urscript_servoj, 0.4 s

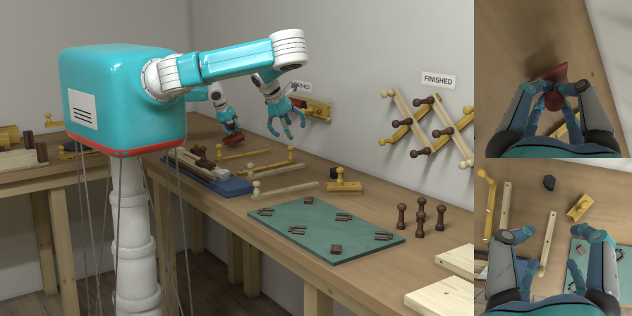R joints 88 76 -95 128 -119 62 35, 456 -282 1064, 48 -1 -88, -61 -73 -32, 72, tips 0 -43 123, 43 0 123, 0 43 123, -43 0 123. L joints 53 31 -43 58 -145 65 45, 671 304 923, 50 12 -86, 83 21 51, 12, tips 0 10 119, 11 0 123, 0 -15 121, -11 0 122. Torso joints 553. Base. Camera -805 -1628 1519, 59 76 -29, 79 -62 -3
servoj([1.5426, 1.3218, -1.6650, 2.2412, -2.0848, 1.0891, 0.6140]) # right
rq_move(109) # right
set_thumb([0.000, -0.043, 0.123]) # right
set_index([0.043, 0.000, 0.123]) # right
set_middle([0.000, 0.043, 0.123]) # right
set_ring([-0.043, 0.000, 0.123]) # right
servoj([0.9226, 0.5447, -0.7442, 1.0114, -2.5316, 1.1294, 0.7869]) # left
rq_move(230) # left
set_thumb([0.000, 0.010, 0.119]) # left
set_index([0.011, 0.000, 0.123]) # left
set_middle([0.000, -0.015, 0.121]) # left
set_ring([-0.011, 0.000, 0.122]) # left
set_torso([0.553])
set_base([0.000, 0.000, 0.0000])

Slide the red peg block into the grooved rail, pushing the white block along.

rq_move(110) # right
set_middle([0.000, 0.042, 0.123]) # right
set_ring([-0.042, 0.000, 0.123]) # right
servoj([0.9202, 0.6397, -0.7366, 1.4141, -2.4262, 1.3657, 0.7695]) # left
rq_move(255) # left
set_thumb([0.000, 0.006, 0.116]) # left
set_index([-0.011, 0.000, 0.108]) # left
set_middle([0.000, 0.001, 0.112]) # left
set_ring([0.010, 0.000, 0.108]) # left
set_base([0.000, 0.000, 0.0005])
